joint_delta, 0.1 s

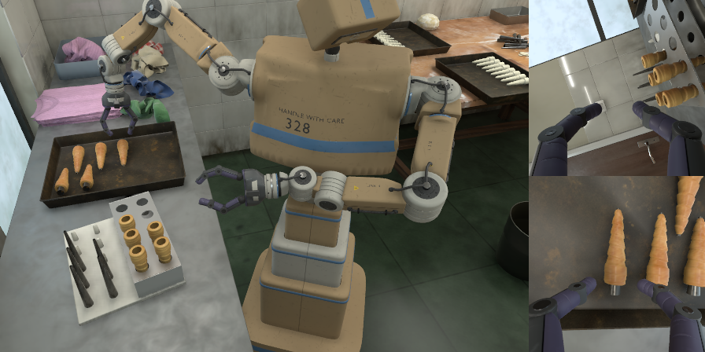R joints 44 131 -105 84 -24 40 122, -19 -720 82, 20 0 -98, 51 -85 10, 49, tips 0 -33 146, 0 33 146. L joints 71 1 -95 95 7 -21 53, 368 -243 234, 28 -96 -6, 26 14 -96, 36, tips 0 27 146, 0 -26 146. Torso joints 494. Base. Camera 1025 70 863, -75 -19 -63, -24 97 0

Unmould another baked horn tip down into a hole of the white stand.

R517484487502503478505501t500501500i500501500 L500499500499500500500499t500500500i500500500 B500500500
